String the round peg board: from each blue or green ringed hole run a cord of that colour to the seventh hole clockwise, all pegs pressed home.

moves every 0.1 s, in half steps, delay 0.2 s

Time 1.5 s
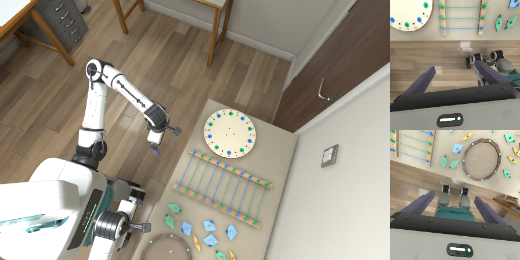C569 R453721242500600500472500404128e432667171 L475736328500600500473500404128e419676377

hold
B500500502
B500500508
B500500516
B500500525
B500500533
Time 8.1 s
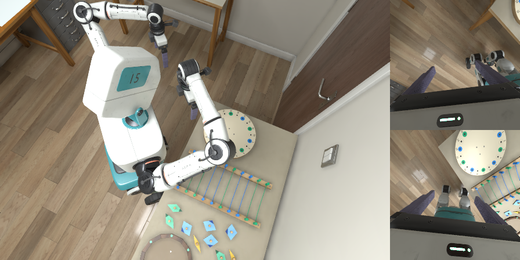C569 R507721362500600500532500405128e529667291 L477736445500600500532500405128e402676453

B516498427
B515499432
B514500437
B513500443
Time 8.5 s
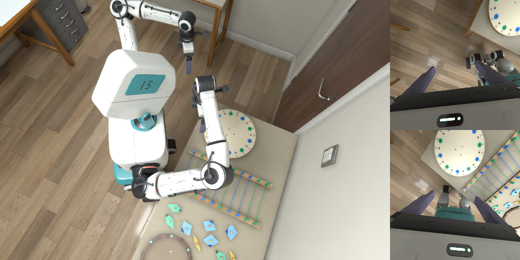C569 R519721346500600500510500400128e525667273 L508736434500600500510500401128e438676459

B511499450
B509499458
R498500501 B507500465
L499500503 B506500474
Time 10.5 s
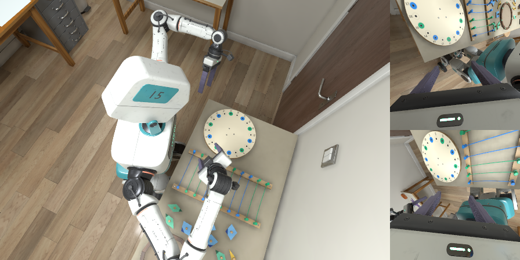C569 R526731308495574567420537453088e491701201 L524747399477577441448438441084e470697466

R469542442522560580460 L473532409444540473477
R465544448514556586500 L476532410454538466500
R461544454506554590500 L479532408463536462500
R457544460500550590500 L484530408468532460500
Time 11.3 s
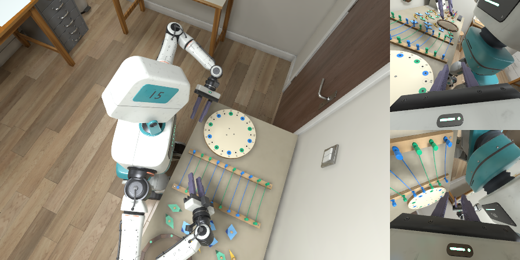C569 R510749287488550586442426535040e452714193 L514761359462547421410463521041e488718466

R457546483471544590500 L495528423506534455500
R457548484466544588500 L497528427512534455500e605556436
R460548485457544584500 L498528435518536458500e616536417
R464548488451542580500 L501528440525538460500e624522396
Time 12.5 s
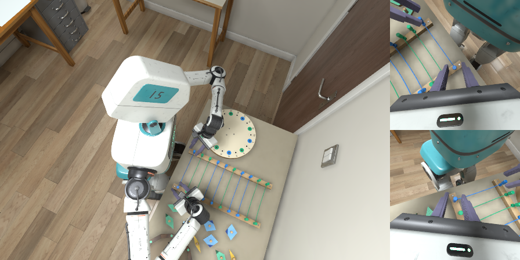C569 R491782281462579548578500562040e468716193 L513783328469592476439499579041e540736417

hold
R500500500500500500500
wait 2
R506496499 L504496500
R511492499500500500460 L509492500500500500460
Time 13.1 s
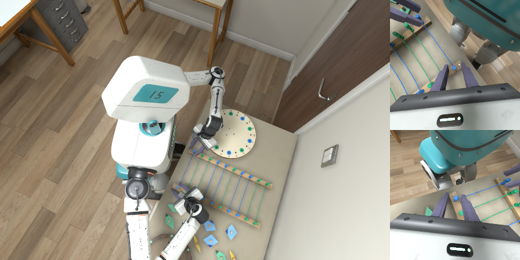C569 R491783281462579548578500562040e467716193 L513783328469592476438500579041e540737417

R509494500
hold
hold
hold
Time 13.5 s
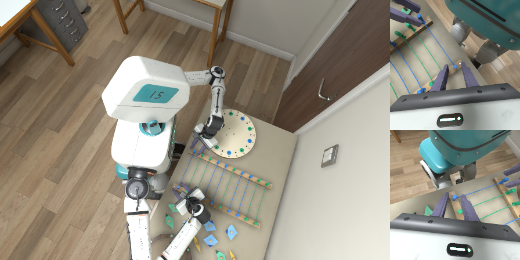C569 R493782281462579548578500562040e469716193 L514782328469592476438500579024e540736417

hold
R500496500 L500496500
R500476500 L500476500
R501452502 L503452501
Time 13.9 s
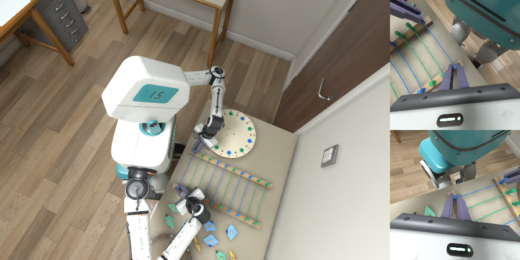C569 R493782281462579548578500562012e469716193 L514782328469592476438500579012e540736417

R510438517500502500500 L517438514500498500500
R522438538501504502500 L535438532500496500500
R538458562501506502500 L556458554500494500500
R548480579501508502500 L571482566500492500500
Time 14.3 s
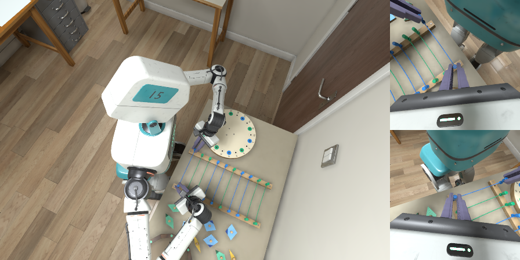C569 R494771283463579548579500561012e473713194 L516771330470592475437500578012e541730420

R551494586502510499500 L578494572500490500500
R552500588502510499500e593490543 L578500572502490499500
R554500587502510499500 L578500572502490499500
R555500589501510497500 L578502572500492500500
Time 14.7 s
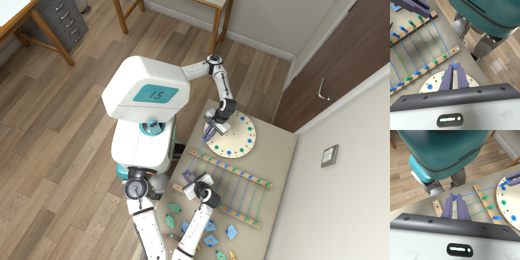C569 R505767301465579550582501557012e495712202 L532767344471592473432500574012e534727433

R555500589501512497500 L578502572500492500500
R555502589500512500500 L578500572502490499500
R555502589502510499500 L578500572502490499500e485484520
R555502589502510499500 L579500571501490497500
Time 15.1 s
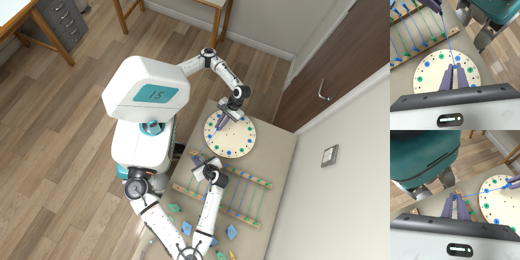C569 R516767320469579553586501550012e513710216 L549767360472592471428500569012e528726441

R556502588501512497500 L579500571501490497500
R556506587501512497500 L577504570502490499500
R551518582499510498500 L572518566502492499500
R544532570500508500500 L563530555501492497500
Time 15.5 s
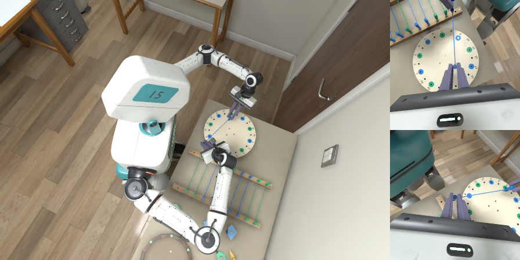C569 R528767340473579555590501544012e525710233 L567767376475592469423500563012e527724442

R528540542 L538540533
R512542512 L514540511
R504528498501502497500 L502524499502500499500
L499508498
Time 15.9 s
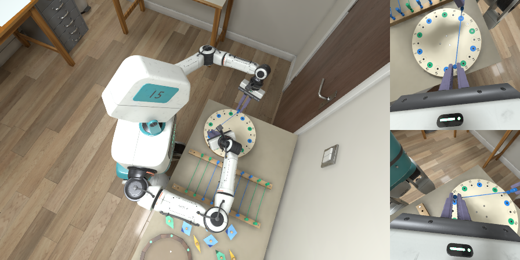C569 R535774353474579556592501540012e530714244 L578774386477592468420500560012e528726441

hold
hold
hold
R501504497501500497500 L500504500
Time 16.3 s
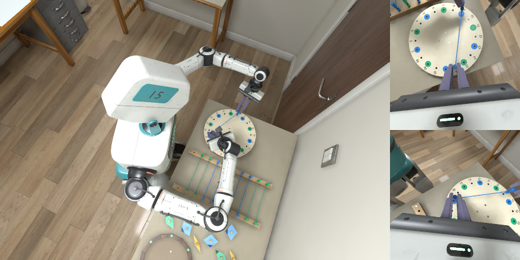C569 R536776353476579556592500540012e530714243 L578776386477592469420500560012e528726441

R501508497501500493500 L502510499497500499500
R499508498 L502510499
R500506500 L502506499
R500508500 L500508500
R500512500 L500512500
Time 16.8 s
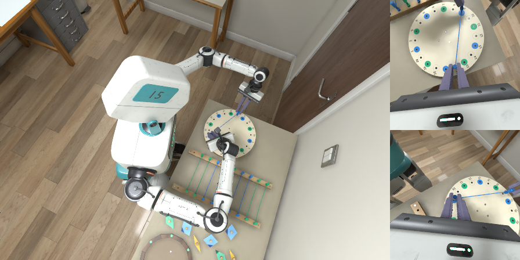C569 R536778352478579557592497539012e529714242 L578778386477592467420501560012e527727441

R500518500 L500516500502500499500
R500524500499500498500 L501524502
R501530497497500497500 L501528502502500499500
R503534497493500499500 L501534502504500498500
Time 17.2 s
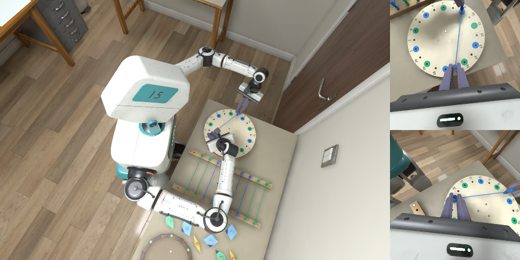C569 R536780352478579557592497540012e529715242 L578780385477592468420501560012e527728441

R503534497 L501528502
R503524497 L501526502
R503514497497500499500 L500514500501500502500
R502502499500500500500 L500504500499500503500
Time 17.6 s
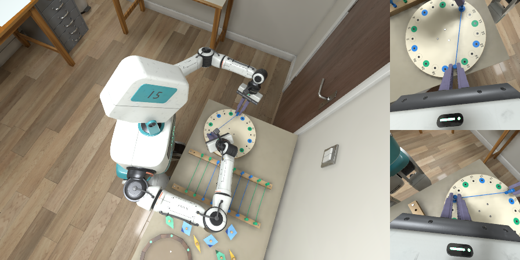C569 R536781352479579557592496540013e530716243 L578781385478592468420502560012e527729441

R502500499 L500502500
hold
L499500498
hold
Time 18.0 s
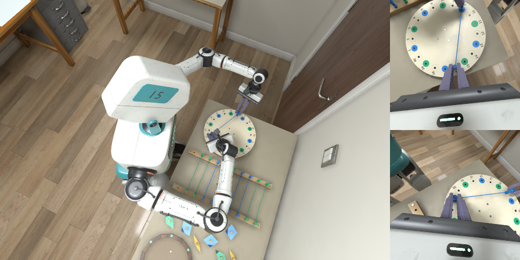C569 R536781352478579557592497540013e529716242 L578781386477592468420501560012e527729441

R502500499500500500516 L499500498500500500516
hold
hold
hold
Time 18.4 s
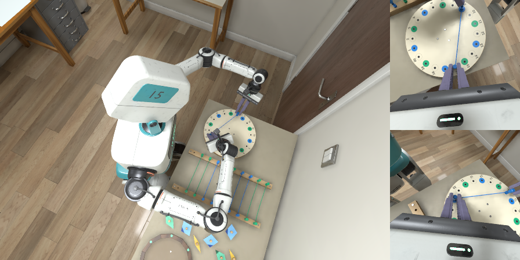C569 R536781352478579557592497540013e529716242 L578781386477592468420501560012e527729441

hold
hold
R500496500 L501498502
R499478498 L500480500
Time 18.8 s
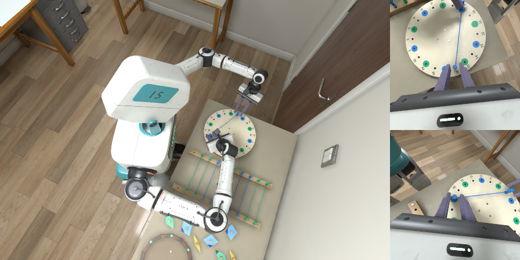C569 R536781352478579557592497540029e529716242 L578781385477592468420501560028e527729441

R497462493 L496458495e502480504
R484458466500496500500 L476456472500496500500e499480507
R472466436501494502500 L455466446500492500500
R466480417501492502500 L441480430500492500500
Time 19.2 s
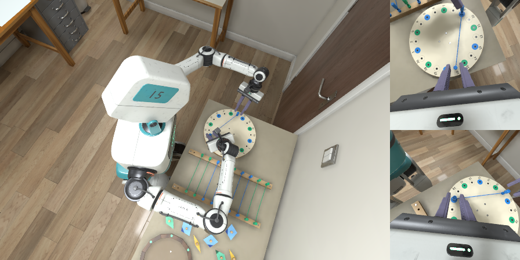C569 R534775349478579557591497541029e528712239 L576775383478592468419501559028e527726442

R461492410499490503500 L437492426501492502500
R460498408499490503500 L437498426499492503500
R460500408499490503500 L438500423498490501500
R462502408498490501500 L437500421498490501500
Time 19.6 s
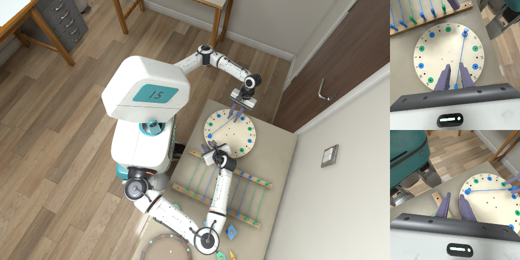C569 R526771330474579555589497546029e518712222 L562772367480592467416501554028e526727443

R462502408498490501500 L436500424499492503500e516502482
R460500408499490503500 L436500424501492502500
R460500408499490503500 L438498423500490500500
R462502408499490503500 L436500424498490501500
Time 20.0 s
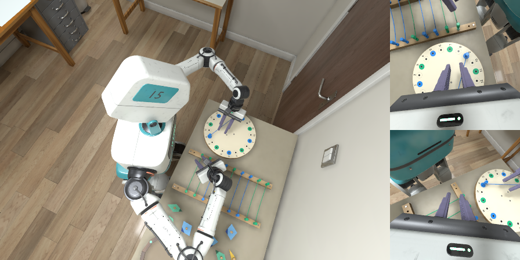C569 R518771309470579553585498552029e502713207 L548772350482592466412500547028e529728439

R462502408497490503500 L437500426498492501500
R460504408497490503500 L437504426500492500500
R463508411499490503500 L439508427500492500500
R468524422499490503500 L448524436499492503500
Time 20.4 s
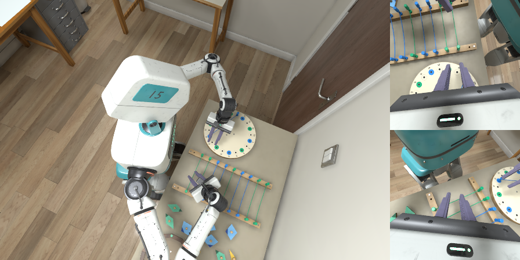C569 R509772289465579551582499558029e484714197 L534772333485592465409501541028e536730429

R474540439498492501500 L459540451499494503500
R485546467 L477544473
R497540488 L492538493e497514497
R502524499 L500522500
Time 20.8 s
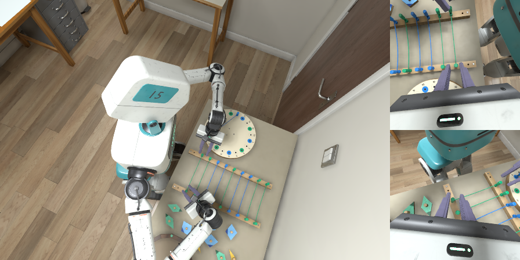C569 R503779276462579549579500562029e473716194 L525779322485592464407500537028e539735420

L503506501
R500500500
L500500500500498500500
hold
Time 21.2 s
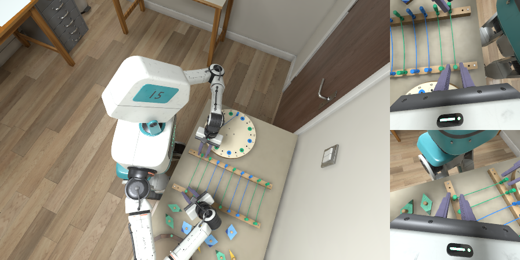C569 R503782276462579548578500562029e473717194 L525782322485592464407500538028e539736420

hold
R500500500500500500471 L500500500500500500472
hold
hold
hold
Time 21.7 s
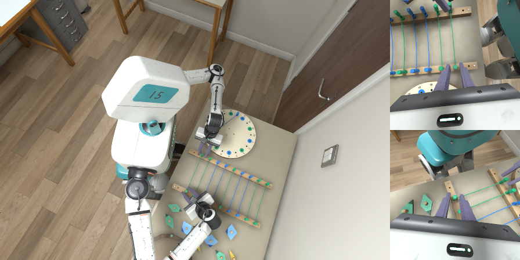C569 R503782276462579548579500562020e473717194 L525782322485592464407500537028e539736420

hold
hold
R500496500 L500496500
R500478500e499488498 L500478500
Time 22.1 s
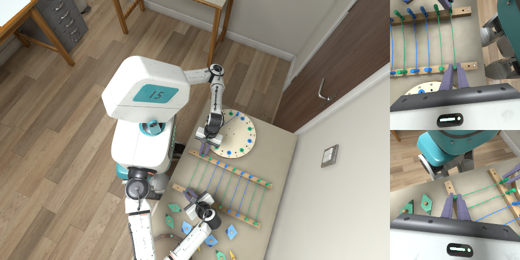C569 R503782276462579548579500562012e473717194 L525782322485592464407500537013e539736420

R501456502 L503456503
R505440515 L514440511
R509436533501502502500 L529436524500498500500
R517454560501506502500 L552454540500494500500
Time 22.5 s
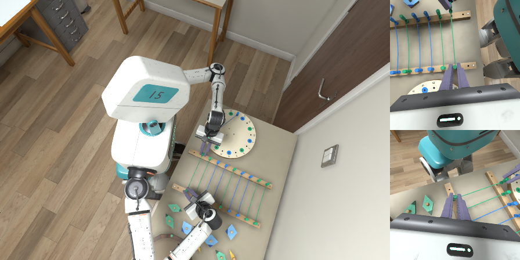C569 R504773277462579548579500562012e474714194 L526774323486592464407500537013e540731420

R525478583500508500500 L569478554500492500500
R529494595500508500500 L579494560500492500500
R529498597502508499500e585488540 L579500560500492500500
R531500596502510499500 L575500558502492499500
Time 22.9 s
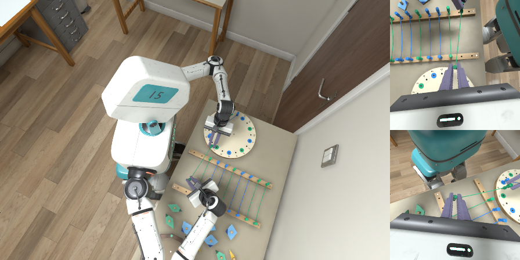C569 R508767294464579549581501558012e489712199 L540767334487592463405500532013e536728430

R533500595502510499500 L574500556502492499500
R534500597502508499500 L573502552502492499500
R534500597502508499500 L570502551500492500500
R534500597502510499500 L567500550499492498500
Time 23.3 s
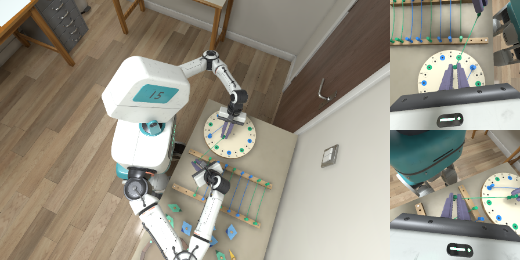C569 R515767315467579551585501553012e507710211 L557767346489592462404500526013e532727436

R536502596502510499500 L564500547501492497500
R538502595502508499500 L561500547502492499500e498486505
R539502594501508497500 L560500545500492500500
R539500594501508497500 L560500543499492498500
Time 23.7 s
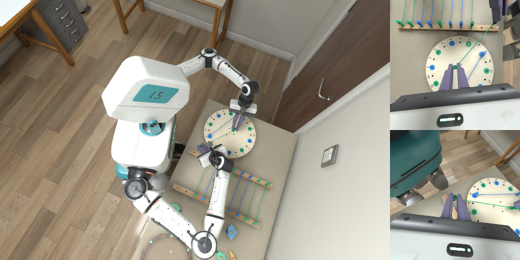C569 R523767336470579554588501548012e522709228 L571767357491592462402500521013e530725439

R539500594502508499500 L558500544501494497500
R541502593502508499500 L557502542502494499500
R542508591501508497500 L553506539500492500500
R538522582499508498500 L547520535
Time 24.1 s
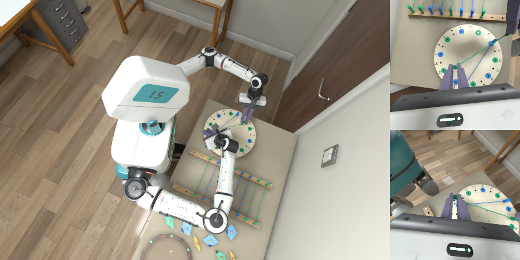C569 R531767357472579555590501544012e531708247 L584767367493592461401500516013e531724438

R531536567500506500500 L538534529501494497500
R520542537502504499500 L520542515
R509540509 L506538504
R502524499 L500522500
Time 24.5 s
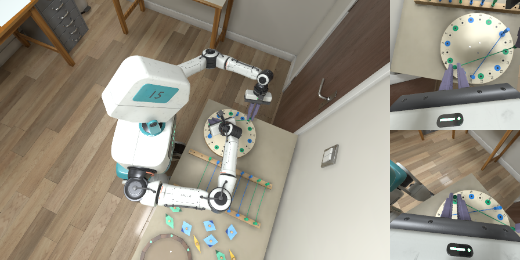C569 R537774371475579556592501540012e534712261 L592774373495592461401500512013e532726437

R501508497 L500506500
hold
hold
hold
R500506500 L500504500499500498500
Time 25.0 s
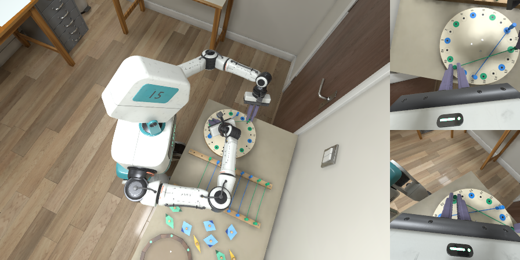C569 R538777371476579556592500540012e534714261 L592777373496592461401500512013e531727437

R502510499 L502508499497500495500
R500512500502500499500 L500512500
R500512500 L500514500
R500516500499500498500 L500518500
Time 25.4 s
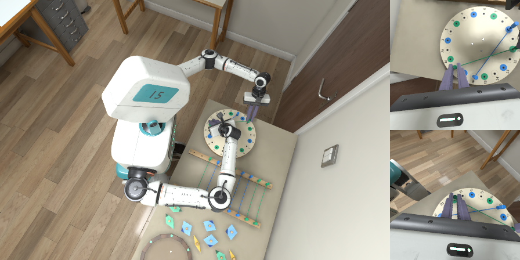C569 R538778371476579557592500540012e534715261 L592778373498592460401503512013e530728438

R502524499497500499500 L501522502502500499500
R501532497495500498500 L501528502503500501500
R503536497 L501532502504500500500
R503536497493500499500 L501532502
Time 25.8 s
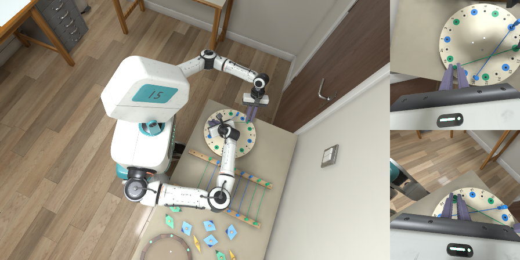C569 R537780371476578557592499540012e534716261 L592780373499592460401504512013e530729438

R504532494 L501524502
R502518495496500500500 L501512502499500503500
R502506495498500501500 L501500502
R503504497 L501498502
